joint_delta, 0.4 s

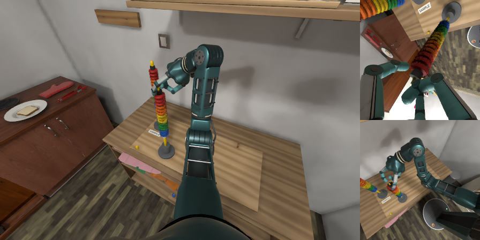R joints -15 64 98 43 -107 -149, 512 289 464, -21 60 -77, -85 -50 -17, 47, tips 0 -35 145, -19 -11 99, -33 19 153. Torso joints 654. Base. Head 23 45. Camera 105 33 772, 65 28 -70, 40 -92 0

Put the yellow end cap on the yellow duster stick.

R509519484501484491501t500499501i500500500m500500500 B500500500
